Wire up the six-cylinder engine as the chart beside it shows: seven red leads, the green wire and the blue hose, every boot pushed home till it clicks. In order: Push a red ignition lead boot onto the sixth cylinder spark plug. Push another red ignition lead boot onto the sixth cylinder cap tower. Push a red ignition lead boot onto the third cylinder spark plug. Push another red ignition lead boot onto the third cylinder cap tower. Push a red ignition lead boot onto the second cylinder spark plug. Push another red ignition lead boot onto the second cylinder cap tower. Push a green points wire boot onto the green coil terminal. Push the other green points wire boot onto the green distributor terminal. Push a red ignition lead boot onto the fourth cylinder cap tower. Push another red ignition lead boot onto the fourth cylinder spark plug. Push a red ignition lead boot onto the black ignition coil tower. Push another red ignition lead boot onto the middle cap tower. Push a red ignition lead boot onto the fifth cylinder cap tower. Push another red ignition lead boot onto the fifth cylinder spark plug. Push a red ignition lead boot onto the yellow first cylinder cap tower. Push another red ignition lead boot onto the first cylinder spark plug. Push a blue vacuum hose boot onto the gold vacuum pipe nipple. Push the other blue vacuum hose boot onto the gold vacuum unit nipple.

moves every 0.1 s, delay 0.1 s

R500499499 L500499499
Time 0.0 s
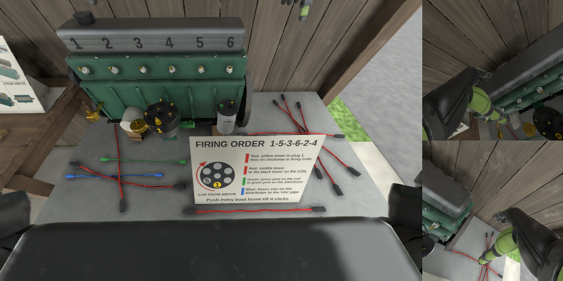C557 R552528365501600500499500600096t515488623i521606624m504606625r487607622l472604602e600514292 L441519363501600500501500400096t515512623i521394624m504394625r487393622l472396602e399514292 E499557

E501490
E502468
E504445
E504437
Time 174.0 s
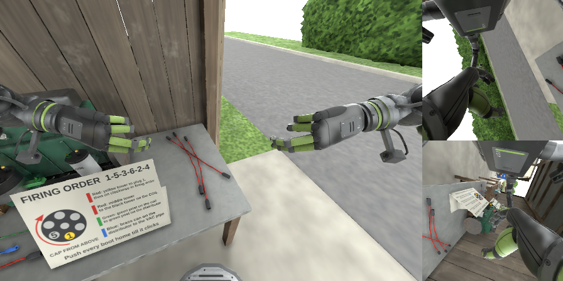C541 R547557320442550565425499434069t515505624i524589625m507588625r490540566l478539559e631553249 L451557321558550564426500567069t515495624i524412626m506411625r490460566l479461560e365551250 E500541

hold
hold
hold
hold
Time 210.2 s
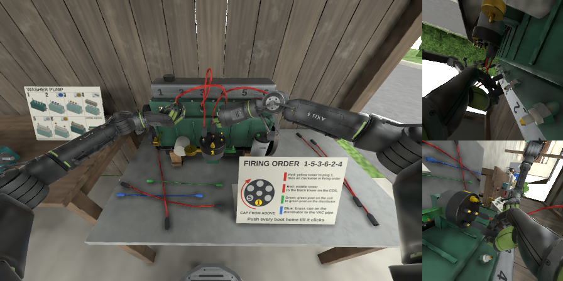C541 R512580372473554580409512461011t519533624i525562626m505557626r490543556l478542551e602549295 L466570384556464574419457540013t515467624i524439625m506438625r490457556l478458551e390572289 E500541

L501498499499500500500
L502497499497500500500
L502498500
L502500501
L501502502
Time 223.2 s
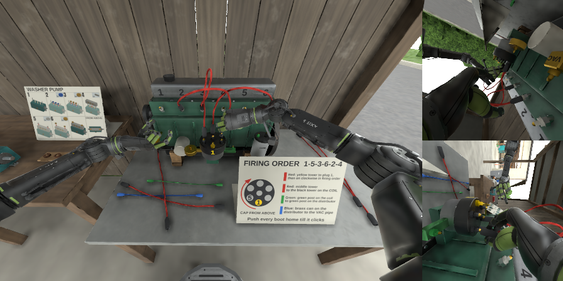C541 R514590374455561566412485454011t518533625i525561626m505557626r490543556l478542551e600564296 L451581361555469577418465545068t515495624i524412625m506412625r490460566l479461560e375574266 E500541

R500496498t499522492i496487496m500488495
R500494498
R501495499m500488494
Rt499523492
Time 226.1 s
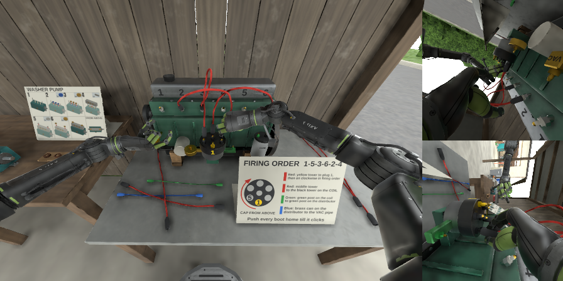C541 R514592374456563564412483456011t518533625i525561626m505557626r490543556l478542551e600565296 L451581361555469577418465545068t515495624i524412625m506412625r490460566l479461560e375574266 E500541

R498508498t501533485i495481493m499483491
R499510498t502537482i495480492m499481489
R499512499t502539481i496479491m497480489
R500514499
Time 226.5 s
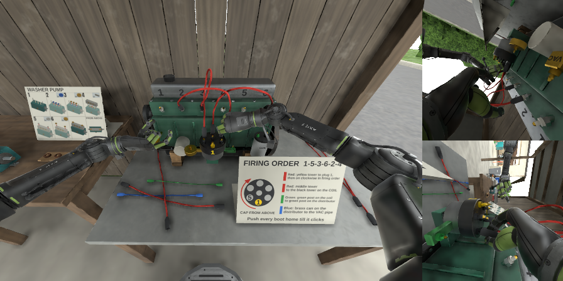C541 R514593374456562565411483457011t517533625i523560626m507557626r490543556l478542551e600566296 L451581362555469577418465545068t515495624i524412625m506412625r490460566l479461560e375575267 E500541

R500515499
R500517500
hold
hold
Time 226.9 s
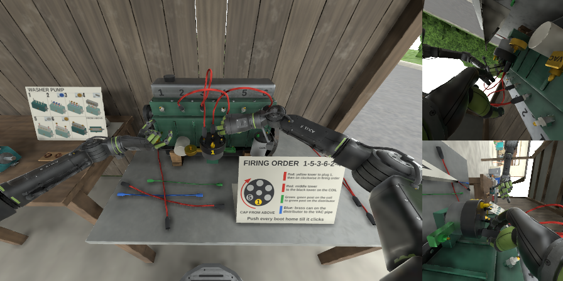C541 R514595374456562565412482457010t513534624i523560626m504558627r490543556l478542551e600567297 L451581362555469577418465545068t515495624i524412625m506412625r490460566l479461560e375575268 E500541

R501506501
R501501500
R501498500
R501496500
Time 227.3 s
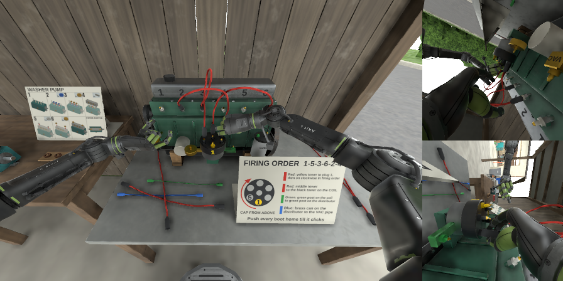C541 R514595373456563564411483457011t513534624i524560626m504558627r490543556l478542551e600567296 L451581362555469577418465545068t515495624i524412625m506412625r490460566l479461560e375575267 E500541

R501496500
R501496500
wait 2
Rt506537482
R502495499t504523490i498490496m501489493r500499502l501500501
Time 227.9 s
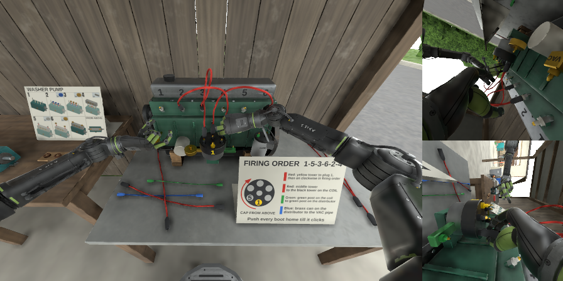C541 R514595373457564564411483457011t514534624i524560626m504558627r490543556l478542551e600566296 L451581361555469577418465545068t515495624i524412625m506412625r490460566l479461560e375574266 E500541

Rt501495500i500511501m501513499r500498506l501499503
R503494497t501474500i502524500m501526499r500498509l501497506
R507487489t500469500i500522500m501524499l501498507
R513482481t500476500i499518499m501520499r500499504l500499506
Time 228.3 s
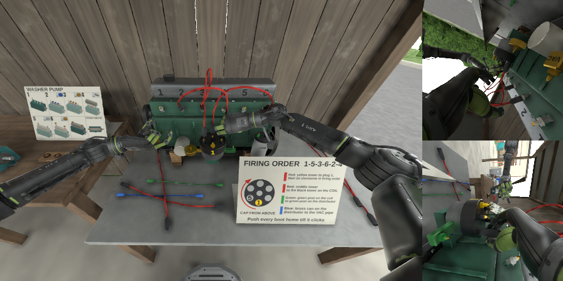C541 R514593373456563564411483457029t515527624i524571627m505570626r490541561l479540554e601566295 L451581361555469577418465545068t515495624i524412625m506412625r490460566l479461560e375574266 E500541

R519475473t500491499i499508499m501508499r500500502l500500502
R523470468t500499500l500500501 L501499498
R523469465501499499500 L498499493497500501500
R521472465502498499500 L495498486494501501500
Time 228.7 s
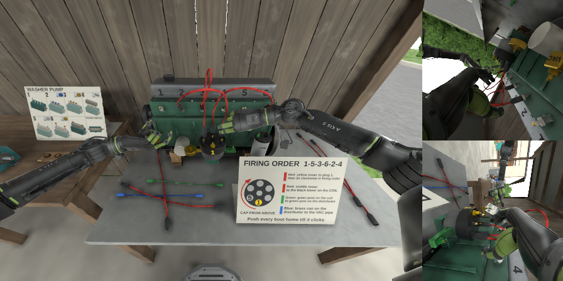C541 R521583363457563565411483457069t515505624i524588625m507588625r490540566l479539559e611560288 L451581361555469577418465545068t515495624i524412625m506412625r490460566l479461560e375574266 E500541

R518478468503497498500 L493493474489501502500
R517481470505495498500 L493486464484502503500
R518483471506495498500 L495479460483502504500
R520483472505495498500 L499476460482502504500
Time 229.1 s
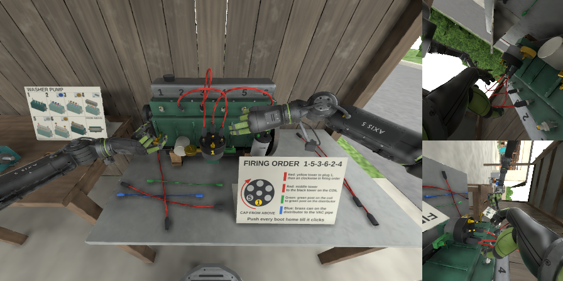C541 R529573349455560566413488453069t515505624i524589625m507588625r490540566l479539560e620556277 L448579351557483580419470551068t515495624i524412625m506412625r490460566l479461560e370567258 E500541

R520483473505494498500 L502474462482503504500
R520484474505494499500 L504473465482503504500
R520484474504495499500 L505473468482502504500
R519485473504495499500 L506474470482502504500
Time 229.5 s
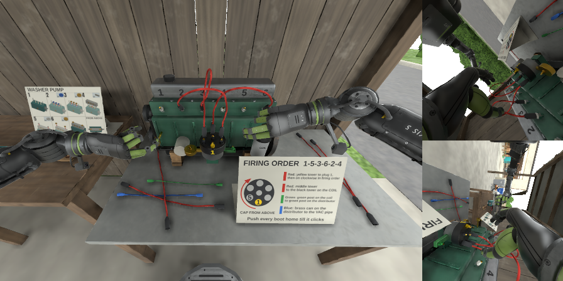C541 R537566338452556567417494445069t515505624i524589625m507588625r490540566l479539560e626555266 L448569335560508580423480560068t515495624i524412625m506412625r490460566l479461560e366557247 E500541

R517486473504494500500 L506477474482502504500
R516487473504494500500 L506479478482502505500
R514489477504494500500 L505483483483501505500
R511491481503495501500 L504487488484501504500
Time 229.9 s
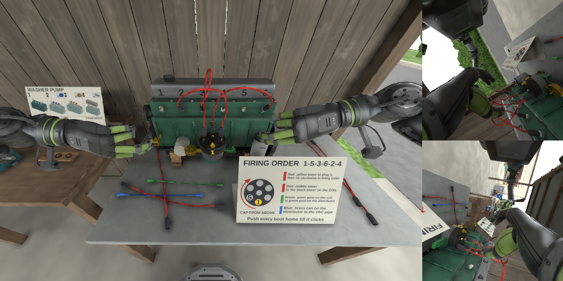C541 R545560326447552567421498439069t515505624i524589625m507588625r490540566l479539560e630554255 L450560324560533573425491566068t515495624i524412625m506412625r490460566l479461560e366554246 E500541

R507494487502497501500 L503492494488501503500
R504496492501498500500 L502495498492501502500
R501498496 L501498499495500501500
hold
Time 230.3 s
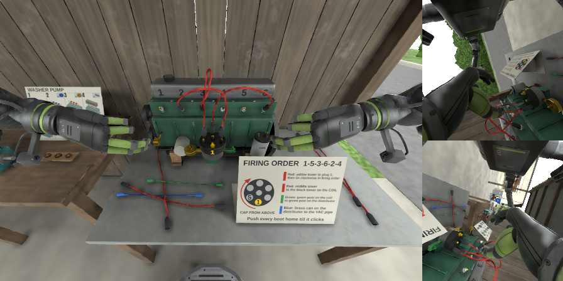C541 R548557320443550566424500434069t515505624i524589625m507588625r490540566l479539560e632553249 L452557320559549564426499568068t515495624i524412625m506412625r490460566l479461560e366554251 E500541

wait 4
R500500500
hold
hold
hold
B500501503
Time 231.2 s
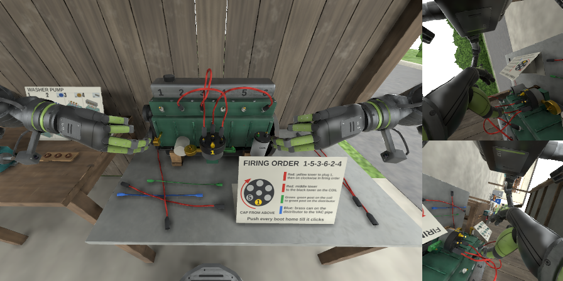C541 R548557320443550565425500434069t515505624i524589625m507588625r490540566l479539560e632553249 L452557320559550564426501567068t515495624i524412625m506412625r490460566l479461560e367554251 E500541

B499505511
R499499499 L499499499 B497510523
B496516536
B494521547
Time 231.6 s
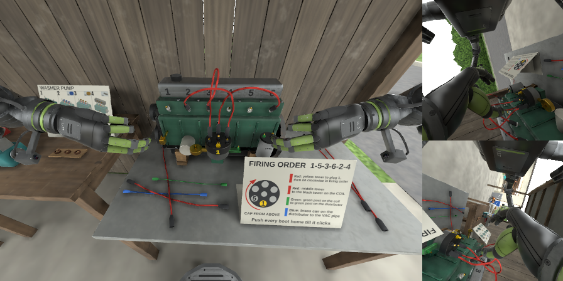C541 R548557320443550565425500434069t515505624i524589625m507588625r490540566l479539560e632553247 L451557320558550564426500567068t515495624i524412625m506412625r490460566l479461560e367554253 E500541

B493525556
B492528564
B491530571
B490532575
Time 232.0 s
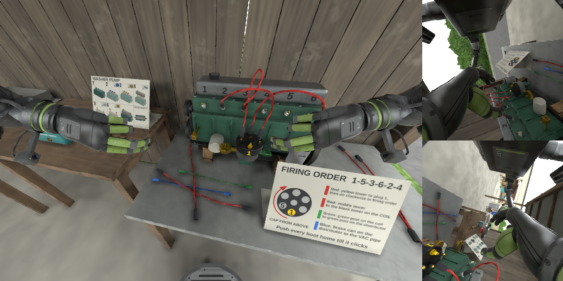C541 R548557320443550565425500434069t515505624i524589625m507588625r490540566l479539560e634553245 L451557320559550564426501567068t515495624i524412625m506412625r490460566l479461560e369554255 E500541

B490532577
B490533577
B490532573
B490530570
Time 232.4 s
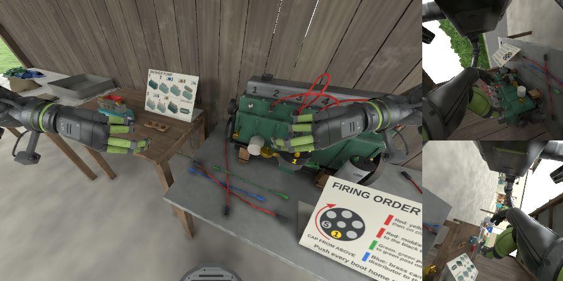C541 R548557320443550565425500434069t515505624i524589625m507588625r490540566l479539560e634553245 L452557320559550564426501567068t515495624i524412625m506412625r490460566l479461560e369554255 E500541

B492526563
B493523555
B495520545
B496515534
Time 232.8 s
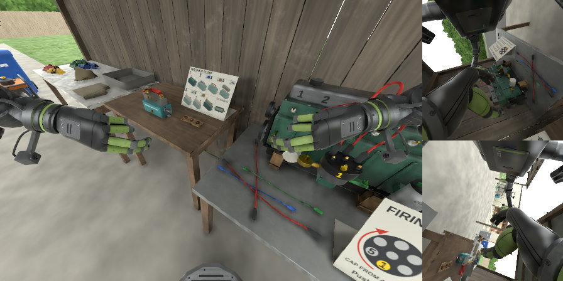C541 R548557320443550565425500434069t515505624i524589625m507588625r490540566l479539560e634553247 L452557320559550564426501567068t515495624i524412625m506412625r490460566l479461560e369554254 E500541

B498509522
B499504509
hold
hold
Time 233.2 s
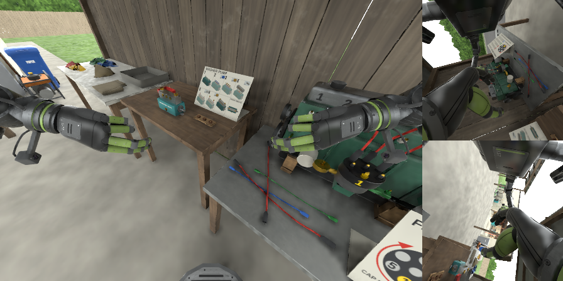C541 R548557320443550565425500434069t515505624i524589625m507588625r490540566l479539560e633553249 L452557320559550564426501567068t515495624i524412625m506412625r490460566l479461560e367554251 E500541

hold
hold
hold
R498500499503497497500t500511500i500489500m500489500
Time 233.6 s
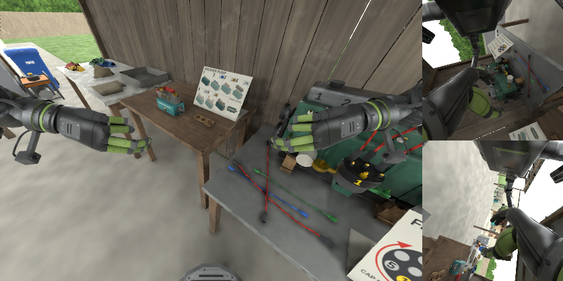C541 R548557320443550565425500434069t515505624i524589625m507588625r490540566l479539560e632553249 L452557320559550564426501567068t515495624i524412625m506412625r490460566l479461560e366554251 E500541

R498502500506493495500t500513500i500488500m500488500
R495505500507489493500t500512500i500488500m500488500
R492509501508488491500t500510500i500488500m500488500
R488512501509487490500t500509500i500495500m500495500
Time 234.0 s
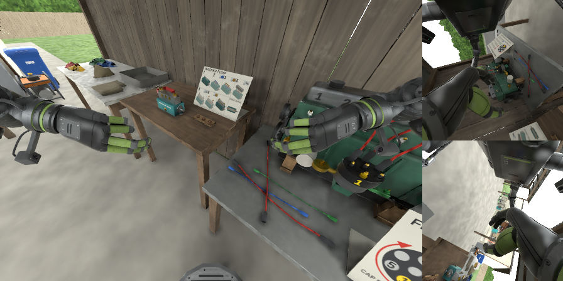C541 R546559320439550562434512426043t515518624i524576625m507575625r490540566l479539560e631553252 L452557320559550564426501567068t515495624i524412625m506412625r490460566l479461560e366554251 E500541

R485514501509487490500t500502500i500494500m500495500
R482517501509487490500t500503500
R481519501509487491500t500503499m500497499
R480521501509487490500t501513497i499494498m499494498r500500498l500500498
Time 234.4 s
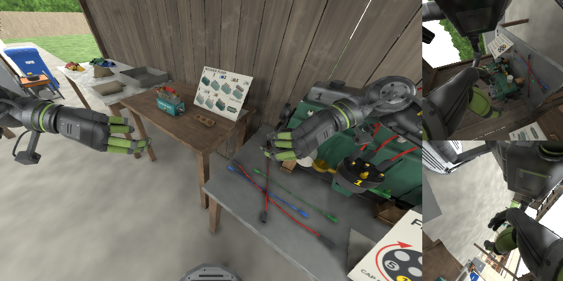C541 R539566321435551557452531418030t515524625i524568626m507569625r490540566l479539560e628554262 L452557320559550564426501567068t515495624i524412625m506412625r490460566l479461560e367554251 E500541

R480522502509487490500t500503500i500498500m500498500r500499500l500500499
R480523503509487490500t500507498i499496499m500497499r500500498l500500498
R479524503508487490500t499495501i500503501m500503501r500500501l500500501
R479524503508487490500
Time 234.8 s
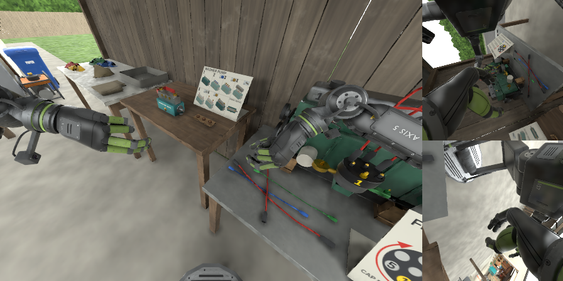C541 R530576322432554550475548416018t516532623i523564625m506565624r490540564l478539558e622556273 L452557320559550564426501567068t515495624i524412625m506412625r490460566l479461560e367554251 E500541

R480525503508487489500
R480525504508487489500
R480525504508487490500e479498524
R481526504508487490500e477499523
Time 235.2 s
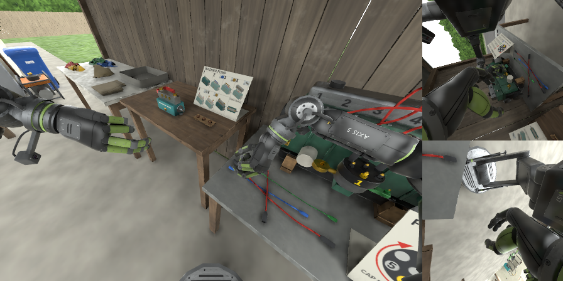C541 R521588324432559543501559419026t515526624i523567625m506568625r490540566l478539559e614557285 L452557320559550564426501567068t515495624i524412625m506412625r490460566l479461560e367554251 E500541

R483526505508487489500
R484526506507487489500
R484526506507487489500
R486525506507487490500
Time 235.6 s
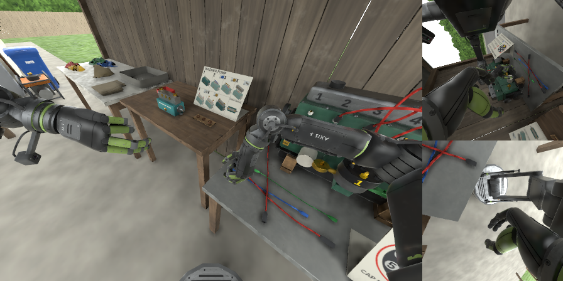C541 R513600326434566536526565429026t515526624i523567625m506568625r490540566l478539559e604558294 L452557320559550564426501567068t515495624i524412625m506412625r490460566l479461560e367554251 E500541

R487526506507487490500
R489525507507487489500
R491524508507487489500
R493524508506487489500
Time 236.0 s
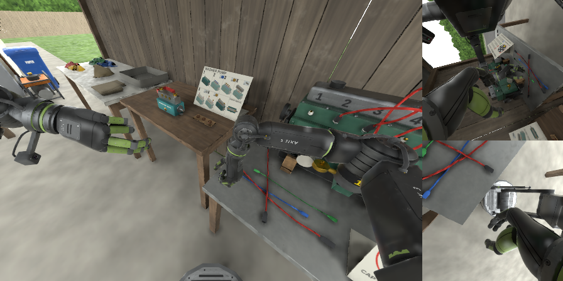C541 R508612329438573530550566443026t515526624i523567625m506568625r490540566l478539559e593559302 L452557320559550564426501567068t515495624i524412625m506412625r490460566l479461560e367554251 E500541

R495524508506486489500
R497523509506486489500
R499523509506486489500
R501522510506487490500
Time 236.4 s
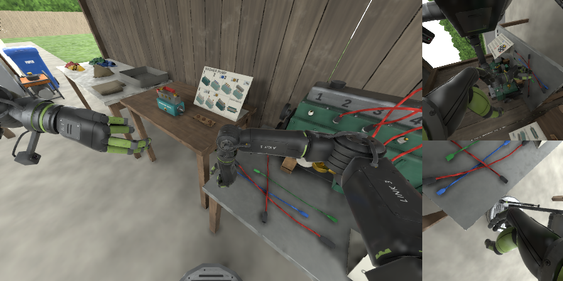C541 R506623333445580524571559462026t515526624i523567625m506568625r490540566l478539559e583561306 L452557320559550564426501567068t515495624i524412625m506412625r490460566l479461560e367554251 E500541

R504521511506487490500
R507520511506486489500
R509519511506486489500
R512518512506486489500
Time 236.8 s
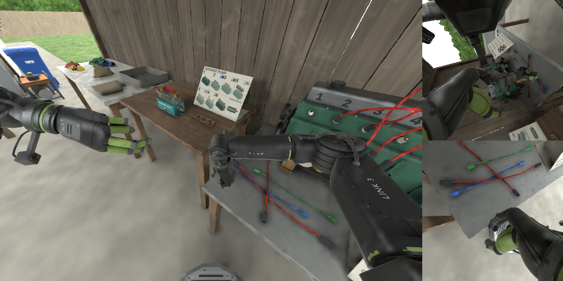C541 R508633338454586520585549483026t515526624i523567625m506568625r490540566l478539559e577562308 L452557320559550564426501567068t515495624i524412625m506412625r490460566l479461560e367554251 E500541

R515516513505486490500
R519515513505485490500
R522514513504485490500
R525513515504485490500
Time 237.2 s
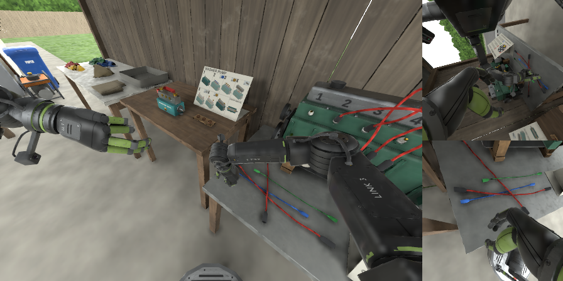C541 R515641344464592517593536506026t515526624i523567625m506568625r490540566l478539559e574563309 L452557320559550564426501567068t515495624i524412625m506412625r490460566l479461560e367554251 E500541

R528512516505485490500
R532510515505485490500
R536509515504485491500
R540507516504485491500e517494495
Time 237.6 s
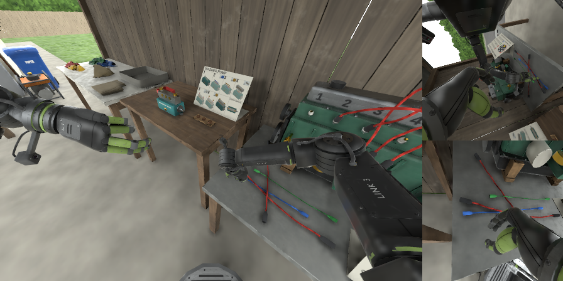C541 R528646351474595516593520529026t515526624i523567625m506568625r490540566l478539559e578562308 L452557320559550564426501567068t515495624i524412625m506412625r490460566l479461560e367554250 E500541

R543506517504484492500e521493493
R546505517503484492500e524493491
R549505516503484492500e526494489
R549503516503483493500
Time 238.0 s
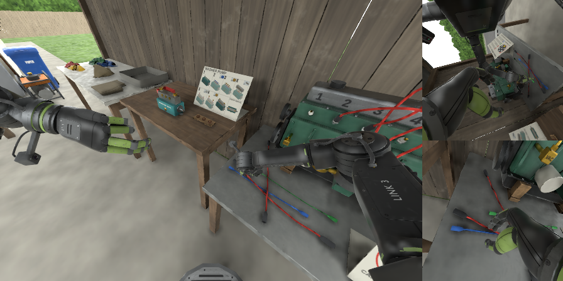C541 R547649358483597515585507552026t515526624i523567625m506568625r490540566l478539559e587560305 L452557320559550564426501567068t515495624i524412625m506412625r490460566l479461560e367554250 E500541

R547505514503483494500
R542506513503484495500e527506483
R533508509502485496500e523509484
R521509506502488497500
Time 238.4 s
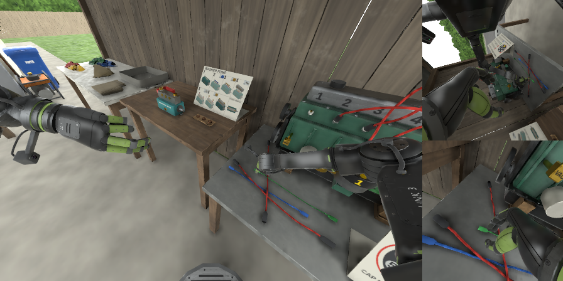C541 R566652364488598514570498571026t515526624i523567625m506568625r490540566l478539559e598559298 L452557320559550564426501567068t515495624i524412625m506412625r490460566l479461560e367554251 E500541

R511509503502492498500
R503505501501496499500
hold
R500499499
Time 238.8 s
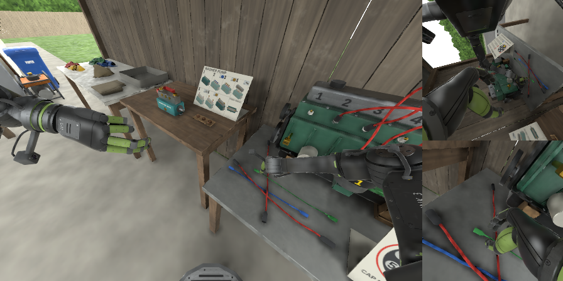C541 R570655365489598514562496579026t515526624i523567625m506568625r490540566l478539559e602561296 L452557320559550564426501567068t515495624i524412625m506412625r490460566l479461560e367554251 E500541

hold
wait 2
R496506506500501501500
R492512512
R492514512500501501500
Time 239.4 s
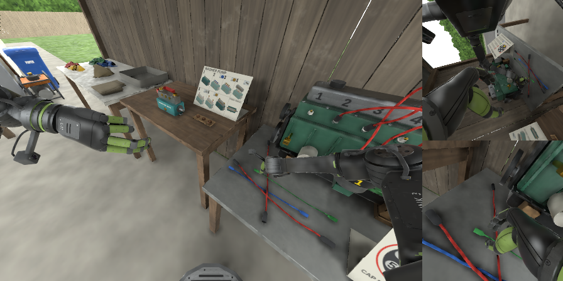C541 R570657366488598514562496578026t515526624i523567625m506568625r490540566l478539559e601562297 L452557320559550564426501567068t515495624i524412625m506412625r490460566l479461560e367554251 E500541

R494513508
R496510504500501500500
R498508502
hold
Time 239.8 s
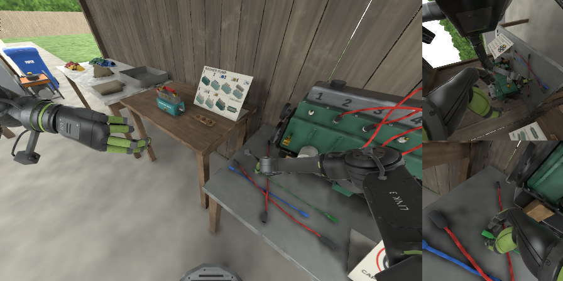C541 R567663370488598514563497577026t515526624i523567625m506568625r490540566l478539559e595567299 L452557320559550564426501567068t515495624i524412625m506412625r490460566l479461560e367554250 E500541

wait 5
R501499499
hold
hold
hold
R501500499
R501502499
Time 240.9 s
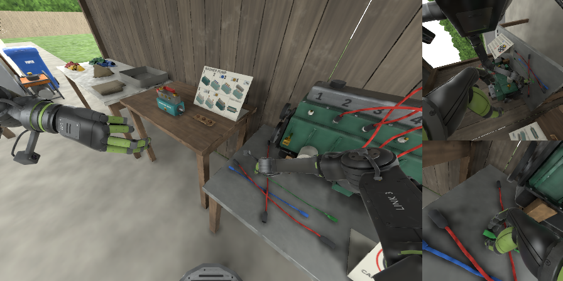C541 R567664371488598514563497577026t515526624i523567625m506568625r490540566l478539559e594568300 L452557320559550564426501567068t515495624i524412625m506412625r490460566l479461560e367554251 E500541

R501502499
R500502500
R500502500
R500499499
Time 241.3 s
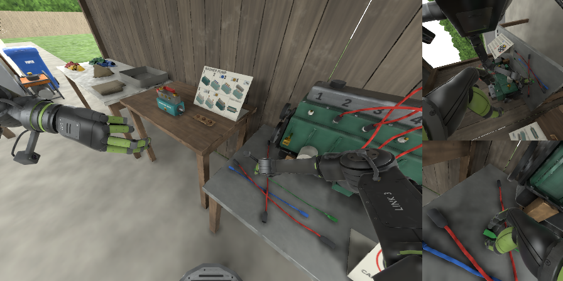C541 R567665371488598514563497577026t515526624i523567625m506568625r490540566l478539559e594569300 L452557320559550564426501567068t515495624i524412625m506412625r490460566l479461560e367554251 E500541

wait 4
Rm500500501
Ri500499500
Rt500504501i500495500m500496501
Rm500495500
